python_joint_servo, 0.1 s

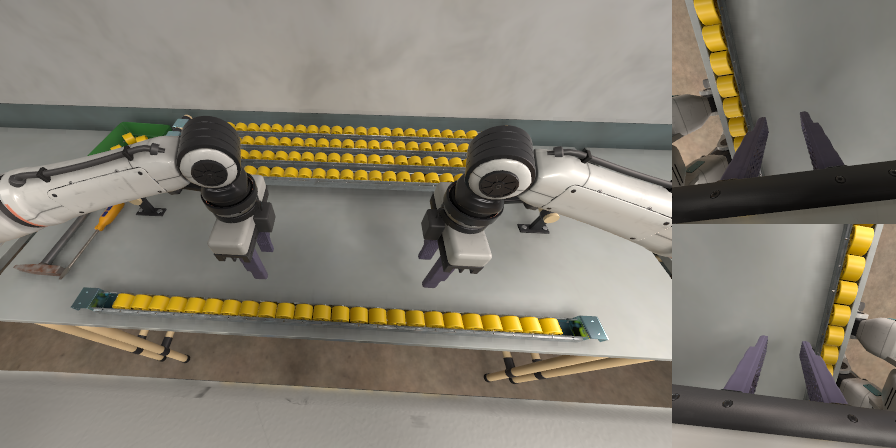R joints 64 43 -72 121 73 -98 -16, 372 -159 74, 1 1 -100, -100 0 -1, 47. L joints 66 43 -74 121 74 -98 -16, 374 155 73, 1 0 -100, 100 -1 1, 47. Torso joints 385. Base. Head 3 54. Camera 143 4 524, 58 3 -81, 5 -100 0
right.servo_j([1.121, 0.756, -1.263, 2.115, 1.279, -1.717, -0.281])
right.gripper.move(0.047)
left.servo_j([1.152, 0.742, -1.298, 2.104, 1.287, -1.706, -0.277])
left.gripper.move(0.047)
torso.move(0.385)
base.move(0.000, 0.000, 0.000)
head.move(0.050, 0.949)

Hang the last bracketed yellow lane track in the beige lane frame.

right.servo_j([1.067, 0.732, -1.298, 2.276, 1.240, -1.740, -0.103])
left.servo_j([1.100, 0.718, -1.331, 2.261, 1.249, -1.727, -0.102])
head.move(0.052, 0.949)
